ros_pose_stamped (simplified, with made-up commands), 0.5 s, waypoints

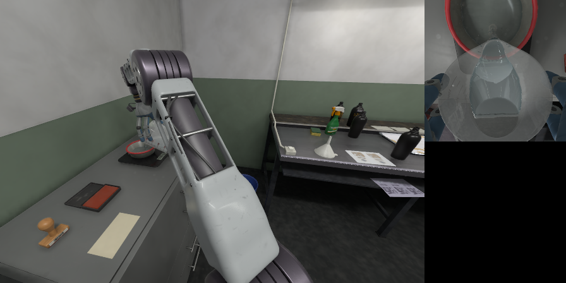R 947 -222 146, -14 -8 -99, 47 -88 0, 111, tips 18 -64 147, 18 63 146, -18 60 147, -18 -60 147. Base. Camera 299 120 466, 57 -67 -48, -76 -65 0
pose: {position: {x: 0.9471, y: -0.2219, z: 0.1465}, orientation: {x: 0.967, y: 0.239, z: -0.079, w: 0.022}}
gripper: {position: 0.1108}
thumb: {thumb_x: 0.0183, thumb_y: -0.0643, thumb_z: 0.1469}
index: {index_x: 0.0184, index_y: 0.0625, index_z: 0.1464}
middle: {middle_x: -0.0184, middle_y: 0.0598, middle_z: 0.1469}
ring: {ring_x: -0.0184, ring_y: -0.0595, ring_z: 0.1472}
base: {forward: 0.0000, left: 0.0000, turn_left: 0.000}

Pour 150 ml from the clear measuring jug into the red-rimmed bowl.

pose: {position: {x: 0.9466, y: -0.2213, z: 0.1475}, orientation: {x: 0.967, y: 0.239, z: -0.085, w: 0.020}}
gripper: {position: 0.0960}
thumb: {thumb_x: 0.0183, thumb_y: -0.0381, thumb_z: 0.1490}
index: {index_x: 0.0184, index_y: 0.0183, index_z: 0.1445}
middle: {middle_x: -0.0184, middle_y: 0.0170, middle_z: 0.1448}
ring: {ring_x: -0.0184, ring_y: -0.0179, ring_z: 0.1445}
base: {forward: -0.0002, left: -0.0001, turn_left: 0.000}
